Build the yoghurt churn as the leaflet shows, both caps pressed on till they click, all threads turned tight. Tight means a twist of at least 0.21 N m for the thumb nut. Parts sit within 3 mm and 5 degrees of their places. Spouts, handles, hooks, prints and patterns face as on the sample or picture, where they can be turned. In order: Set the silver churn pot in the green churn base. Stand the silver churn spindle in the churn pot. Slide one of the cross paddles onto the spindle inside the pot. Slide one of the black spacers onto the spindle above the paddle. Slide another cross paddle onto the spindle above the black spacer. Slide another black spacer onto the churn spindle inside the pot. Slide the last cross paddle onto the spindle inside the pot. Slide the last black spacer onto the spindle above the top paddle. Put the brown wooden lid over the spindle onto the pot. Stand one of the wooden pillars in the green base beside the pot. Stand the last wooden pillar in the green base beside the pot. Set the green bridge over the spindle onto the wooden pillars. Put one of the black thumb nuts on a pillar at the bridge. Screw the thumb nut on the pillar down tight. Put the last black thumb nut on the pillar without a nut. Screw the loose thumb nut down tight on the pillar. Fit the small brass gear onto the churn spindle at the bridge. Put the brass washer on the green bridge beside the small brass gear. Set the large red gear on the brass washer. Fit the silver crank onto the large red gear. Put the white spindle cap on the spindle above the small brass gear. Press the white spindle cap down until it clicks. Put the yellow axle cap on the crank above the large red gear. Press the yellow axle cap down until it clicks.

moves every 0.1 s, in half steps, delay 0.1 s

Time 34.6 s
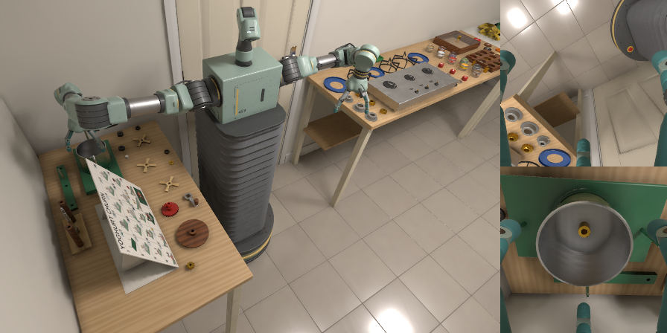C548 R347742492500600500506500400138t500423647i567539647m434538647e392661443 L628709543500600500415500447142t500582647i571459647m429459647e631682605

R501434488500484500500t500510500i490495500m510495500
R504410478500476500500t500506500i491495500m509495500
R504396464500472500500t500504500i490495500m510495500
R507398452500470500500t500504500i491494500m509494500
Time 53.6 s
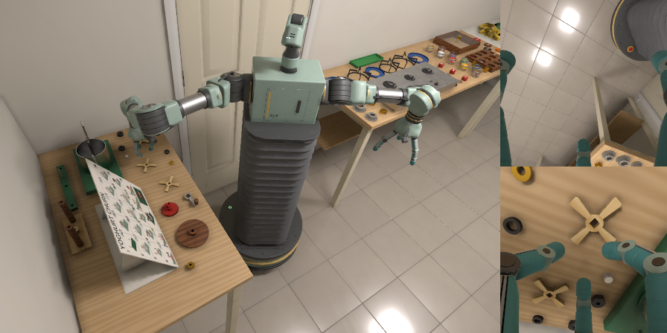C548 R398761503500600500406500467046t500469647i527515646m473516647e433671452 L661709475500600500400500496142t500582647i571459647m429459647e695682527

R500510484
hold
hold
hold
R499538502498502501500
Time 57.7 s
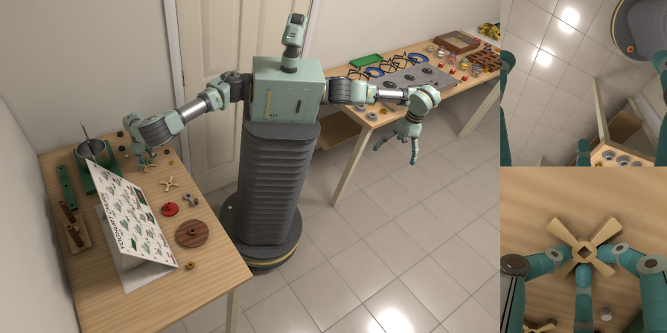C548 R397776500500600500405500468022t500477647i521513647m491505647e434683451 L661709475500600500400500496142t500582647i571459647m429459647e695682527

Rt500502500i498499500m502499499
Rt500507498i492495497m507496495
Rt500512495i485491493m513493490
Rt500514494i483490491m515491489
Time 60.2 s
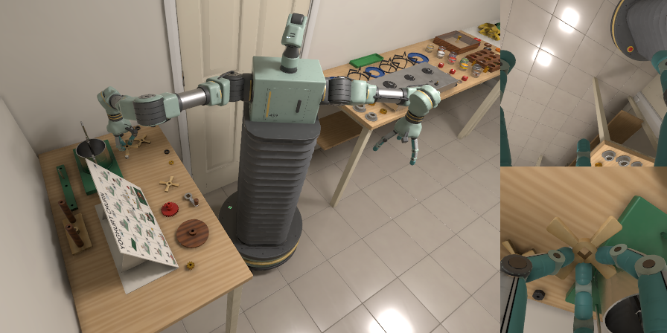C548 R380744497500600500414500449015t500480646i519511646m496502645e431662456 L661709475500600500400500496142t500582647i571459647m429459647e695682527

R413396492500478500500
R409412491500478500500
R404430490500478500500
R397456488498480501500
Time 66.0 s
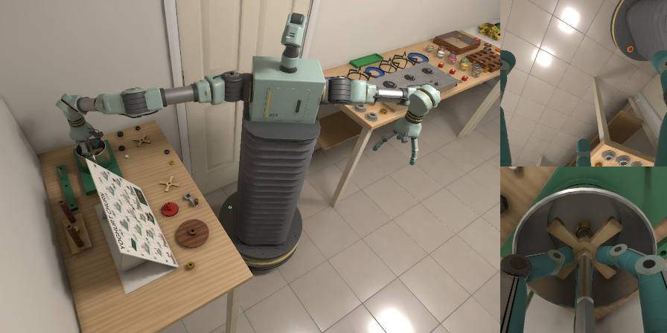C548 R344753493500600500428500430016t500480646i519512646m496503646e411677483 L661709475500600500400500496142t500582647i571459647m429459647e695682527

R502478501t500497500i502501500m498502500
R502456501
R501422502
R502398501t500501500m492505500
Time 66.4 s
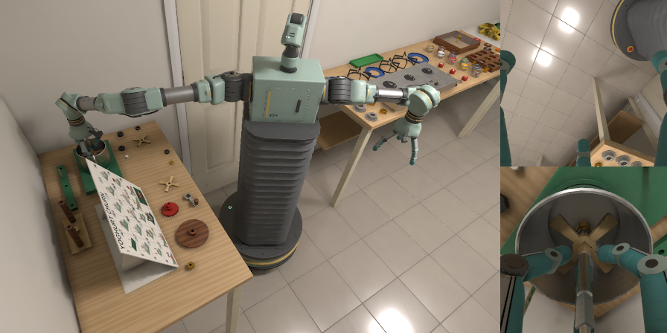C548 R344751492500600500428500430021t500477646i521513646m494504646e411676483 L661709475500600500400500496142t500582647i571459647m429459647e695682527

R501380504i499498500m488506500
R503378503i498498500m488506501
R503394503
R503420503t500500501
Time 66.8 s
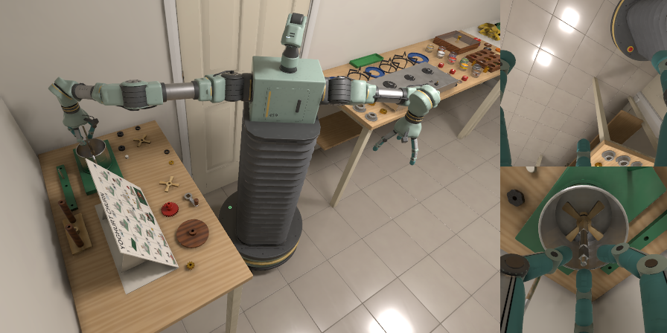C548 R344734492500600500428500430027t500478646i521512646m484509646e412667482 L661709475500600500400500496142t500582647i571459647m429459647e695682527

R501452502
R501476502
hold
hold
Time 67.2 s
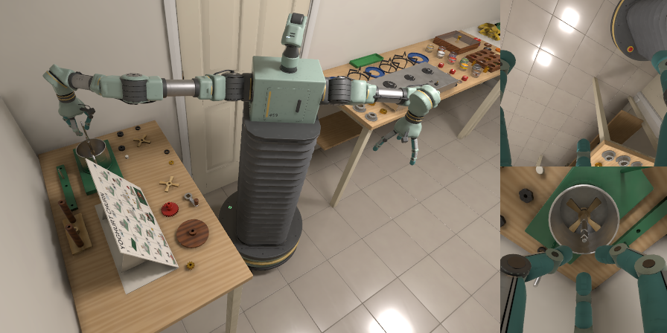C548 R344724492500600500428500430029t500478647i519511646m481511647e413663482 L661709475500600500400500496142t500582647i571459647m429459647e695682527

hold
Rt500499500i501500500
Rt500491503i508504503m492504503
Rt500472506i524514506m476514506
Rt500453503i541524503m459524503
Rt500453498i544525498m456526498
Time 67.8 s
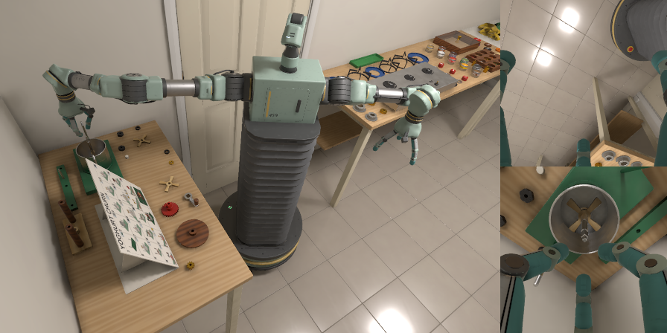C548 R344724493500600500428500430046t500468650i527515649m474515650e413663482 L661709475500600500400500496142t500582647i571459647m429459647e695682527

Rt500467494i532518494m468519494
Rt500481495
Rt500491497i506504497
hold
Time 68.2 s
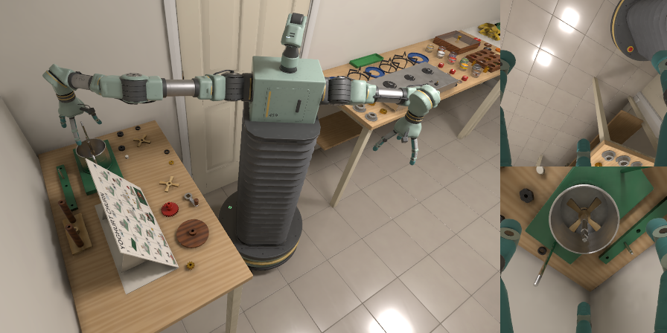C548 R344724493501600500428500430142t500421648i569539648m431540648e413663482 L661709475500600500400500496142t500582647i571459647m429459647e695682527

Rt500504500i498499500m501499500
R517496508t500514500i490495500m509494500e514484482
R538496517501502502500i489494500m510494500e527468460
R572496529501504502500t500511500i490494500m509494500
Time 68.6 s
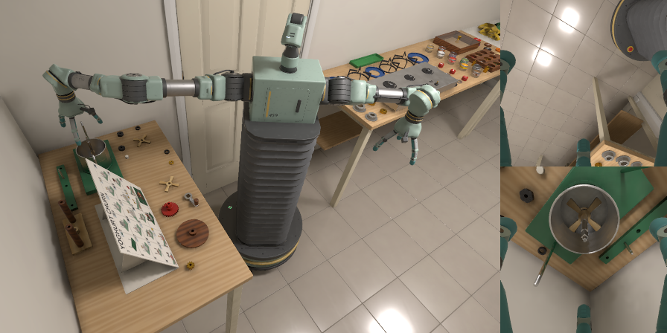C548 R344724493500600500428500430140t500422647i567539647m432539647e413662482 L661709475500600500400500496142t500582647i571459647m429459647e695682527

R601496540500506500500t500506500i491494500m509495500
R620498547500506500500t500505500i490494500m509495500
R625502550500508500500t500505500i490494500m509495500
R618518548t500506500i490495500m509495500
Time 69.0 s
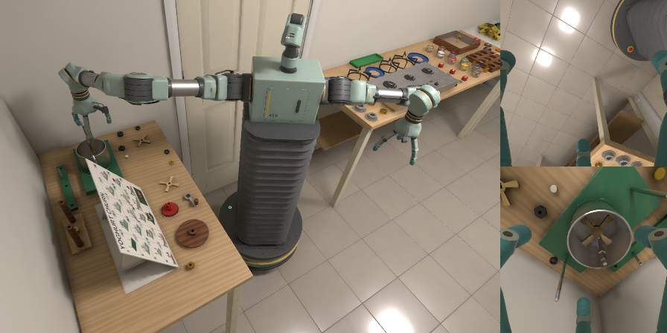C548 R357724498500600500427500432113t500434647i555531647m444532647e421654471 L661709475500600500400500496142t500582647i571459647m429459647e695682527

R607536544499508498500t500507500i490494500m509495500
R600558542501506498500t500508500i490494500m510495500
R596572541501508498500t500508500i490494497m510494500e518510473
R598582541501508498500t500508499i490494492m510494496
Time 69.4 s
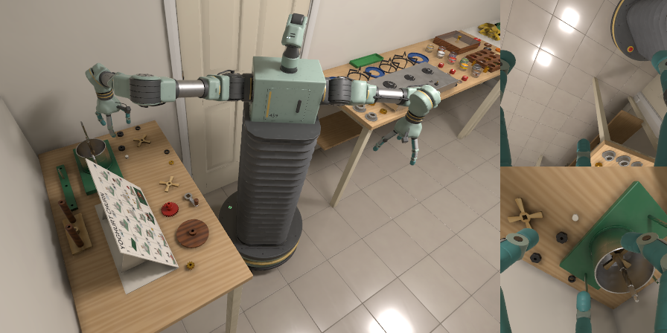C548 R376728505499600499424499435091t500442647i543525647m455526647e428651463 L661709475500600500400500496142t500582647i571459647m429459647e695682527

R598584541500508500500t500508500i490494489m510494492
R599584540500508500500t500508500i490494489m510494488
R600584542500508500500t500512495i491495493m510494489
R599584540499508498500t500512491i496498496m509495493
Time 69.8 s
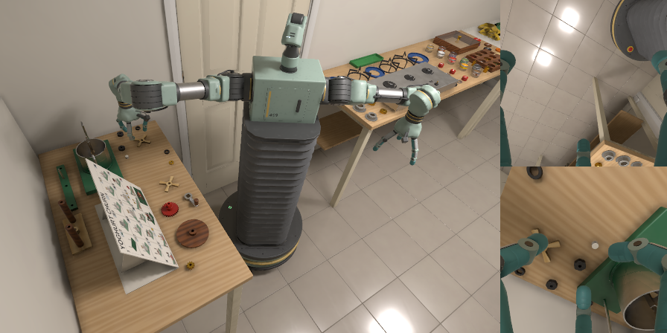C548 R392742511499600500421499438064t500452647i530517637m468519640e429654461 L661709475500600500400500496142t500582647i571459647m429459647e695682528

R598584542501508498500t500512488i497499498m503498496
R593582540502508499500t500512490i498499499m502499499
R586576537502506499500t500509494i499500499e473538522
R574564530500506500500t500502502i496498498m504497498e473536524
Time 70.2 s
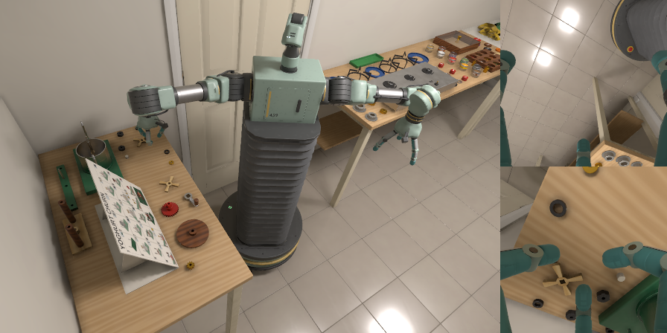C548 R408756517500600500419500442045t500467635i525515633m475515633e427660462 L661709475500600500400500496142t500582647i571459647m429459647e695682528

R560550524t500493505i499499500m501499500
R539532517t500497501m501499500
Rt500502496
Rt500506495
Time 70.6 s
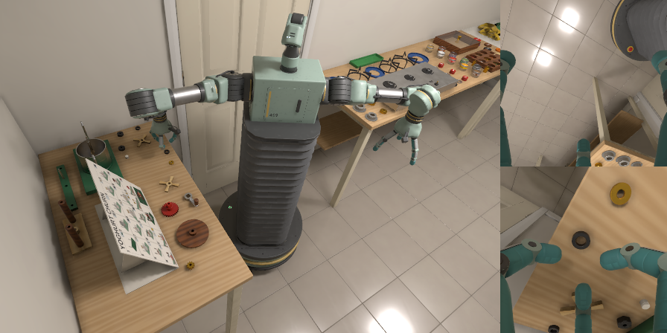C548 R418766521500600500417500444042t500466637i523513632m476513632e422666465 L661709475500600500400500496142t500582647i571459647m429459647e695682527

hold
Rt500503499
hold
hold
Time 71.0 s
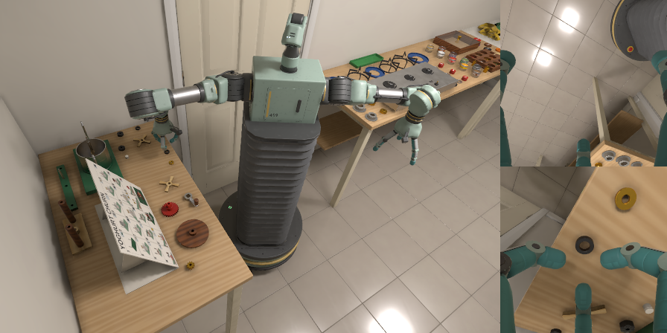C548 R419767522500600500417500444039t500473632i523513632m476513632e422666466 L661709475500600500400500496142t500582647i571459647m429459647e695682527

hold
hold
R499500502
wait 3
R500514500
R500530500
R500548500
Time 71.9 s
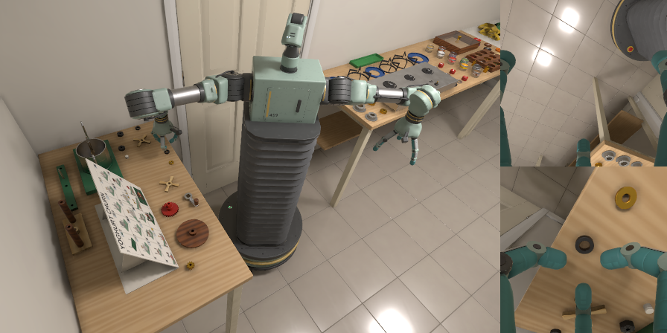C548 R419767522500600500417500444038t500473632i523513632m476513632e422667466 L661709475500600500400500496142t500582647i571459647m429459647e695682527

R498556501
R498554501
R499544502
R499530502
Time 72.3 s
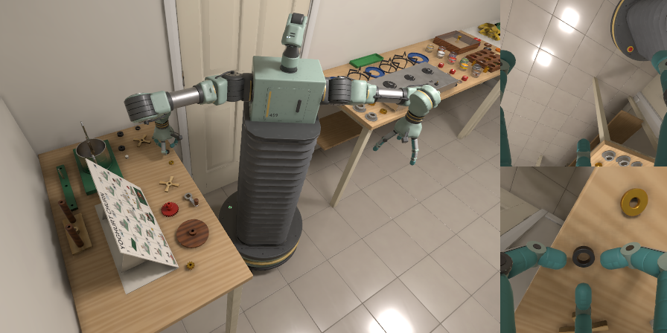C548 R419776522500600500417500444038t500473632i523513632m476513632e420673468 L661709475500600500400500496142t500582647i571459647m429459647e695682527

R501520502
hold
hold
hold
